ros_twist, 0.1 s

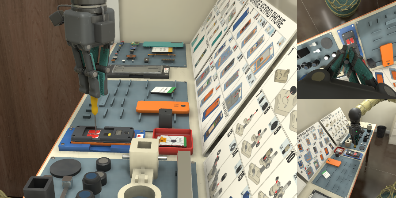R 569 -158 135, -1 0 -100, 61 79 -1, 6. Base. Camera 726 -852 404, -6 92 -39, 100 7 0

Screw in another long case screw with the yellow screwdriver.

twist: {linear: {x: -0.082, y: -0.001, z: 0.001}, angular: {x: 0.00, y: -0.01, z: 2.09}}
gripper: {position: 0.000}
cmd_vel: {linear: {x: 0.000, y: 0.000}, angular: {z: 0.00}}
